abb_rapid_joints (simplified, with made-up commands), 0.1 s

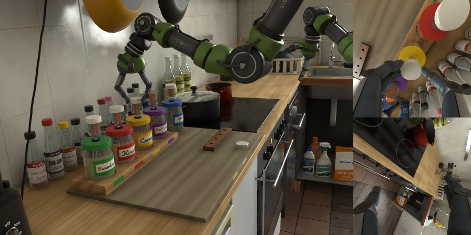R joints 37 -21 141 0 -111 -1, 350 -424 229, 61 -44 -65, 53 -38 76, 126, tips 0 -75 146, 12 74 147, -12 74 147. L joints 3 24 90 -20 -81 -149, 651 285 208, -1 -2 -100, 80 59 -2, 33, tips 0 25 144, 12 -25 146, -12 -26 146. Torso joints 816. Base. Camera -113 1100 460, 57 -77 -28, -81 -58 -6
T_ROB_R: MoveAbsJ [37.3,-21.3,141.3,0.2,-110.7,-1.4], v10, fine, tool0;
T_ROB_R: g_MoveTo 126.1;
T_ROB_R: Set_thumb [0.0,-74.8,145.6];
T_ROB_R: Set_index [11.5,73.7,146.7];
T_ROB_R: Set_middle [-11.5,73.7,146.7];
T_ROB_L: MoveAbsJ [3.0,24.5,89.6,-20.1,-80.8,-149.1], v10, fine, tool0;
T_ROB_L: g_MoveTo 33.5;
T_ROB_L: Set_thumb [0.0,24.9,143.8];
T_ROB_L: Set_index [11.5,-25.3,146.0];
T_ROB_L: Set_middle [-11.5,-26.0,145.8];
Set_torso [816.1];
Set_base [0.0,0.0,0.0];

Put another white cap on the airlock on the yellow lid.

T_ROB_R: MoveAbsJ [37.3,-21.2,141.4,0.2,-110.8,-1.3], v10, fine, tool0;
T_ROB_R: Set_index [11.5,73.6,146.7];
T_ROB_R: Set_middle [-11.5,73.6,146.8];
T_ROB_L: MoveAbsJ [3.0,24.5,90.1,-20.1,-81.6,-149.4], v30, fine, tool0;
T_ROB_L: g_MoveTo 33.7;
T_ROB_L: Set_thumb [0.0,25.9,143.8];
T_ROB_L: Set_index [11.5,-26.3,146.0];
T_ROB_L: Set_middle [-11.5,-27.0,145.8];
